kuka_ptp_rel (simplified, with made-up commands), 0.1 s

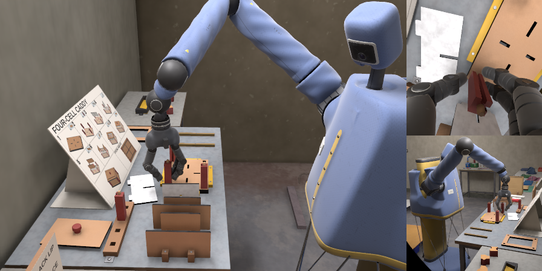R joints 131 14 -124 112 -57 31 -26, 661 12 64, -4 -3 -100, -86 -50 5, 26, tips 0 -25 176, 15 23 178, -15 25 178. Torso joints 456. Base. Camera 392 976 671, 13 -90 -42, -99 -15 1

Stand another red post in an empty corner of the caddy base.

PTP_REL {A1 0.09, A2 0.06, A3 0.04, A4 0.03, A5 -0.06, A6 0.09, A7 -0.02}
GRIP(26.0)
